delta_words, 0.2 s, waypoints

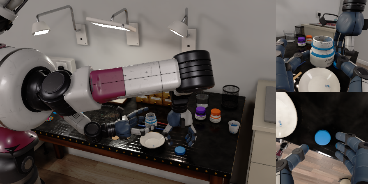R 120 699 911, 0 100 0, 99 0 12, 57, tips 0 -38 145, 23 37 147, 0 37 147, -23 37 147. L 5 646 970, 98 0 20, 20 0 -98, 42, tips 0 30 144, 23 -78 145, 0 -29 146, -23 -78 145. Camera 757, -3 46 89, 100 7 0

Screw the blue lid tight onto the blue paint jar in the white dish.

R right 0 open 1t500499500i500500500m500500500r500500500 L right 0 close 15t500468486i500500500m500547475r500500500
